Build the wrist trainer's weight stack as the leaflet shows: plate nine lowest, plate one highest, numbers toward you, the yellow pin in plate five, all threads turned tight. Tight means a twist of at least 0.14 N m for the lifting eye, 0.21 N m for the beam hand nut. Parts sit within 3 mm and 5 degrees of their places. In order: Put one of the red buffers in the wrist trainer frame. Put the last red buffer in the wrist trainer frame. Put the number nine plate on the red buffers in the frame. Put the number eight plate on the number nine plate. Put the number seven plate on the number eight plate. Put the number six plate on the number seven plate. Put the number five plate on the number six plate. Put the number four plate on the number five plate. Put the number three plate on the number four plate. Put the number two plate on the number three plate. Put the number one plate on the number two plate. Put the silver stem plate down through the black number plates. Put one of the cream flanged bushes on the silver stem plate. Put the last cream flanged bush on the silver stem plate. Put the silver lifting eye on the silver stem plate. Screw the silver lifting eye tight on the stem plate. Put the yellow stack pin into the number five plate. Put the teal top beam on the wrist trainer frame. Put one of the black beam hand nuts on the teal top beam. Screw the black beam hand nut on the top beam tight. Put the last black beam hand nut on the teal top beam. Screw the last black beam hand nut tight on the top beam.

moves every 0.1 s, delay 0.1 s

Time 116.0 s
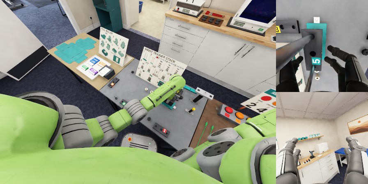C559 R700534291590463522531522407126t518426647i518574647m482574647r482426647e581595251 L560673335502600503439503421069t518519647i518434646m482434646r482516647e496609288

Lr500497500
hold
hold
hold
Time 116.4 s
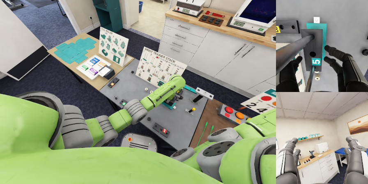C559 R700534291590463522531522407126t518426647i518574647m482574647r482426647e581595250 L560673335502600503439503421063t518513647i518434646m482434646r482513647e496609288

hold
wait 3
R495504502502499503500e498503501 L498489499
R492510505504498506500 L498481498e501496500
R487517509507496510500 L495479495e498498498
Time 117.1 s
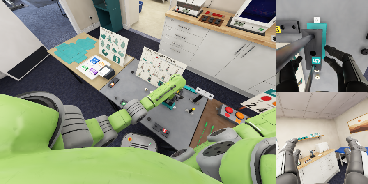C559 R699536292591465522531524408126t518426647i518574647m482574647r482426647e581595251 L560670335502600503439504421063t518513647i518434646m482434646r482513647e495609288

R484523512509495514500 L490485489
R480529517512495518500 L485486480
R477536520515495522500 L479488473
R474541523517495525500 L475490472
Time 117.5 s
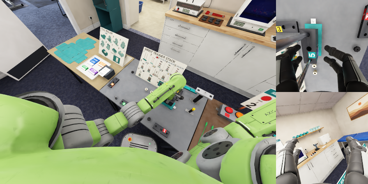C559 R692550300596485525529548417126t518426647i518574647m482574647r482426647e575599251 L554663328503600503439504421063t518513647i518434646m482434646r482513647e489610282

R473544525518496527500 L471494476499500501500
R473545526518498528500 L465500482
R474545527518500528500 L458505489
R474545526518501528500 L449509496499499501500
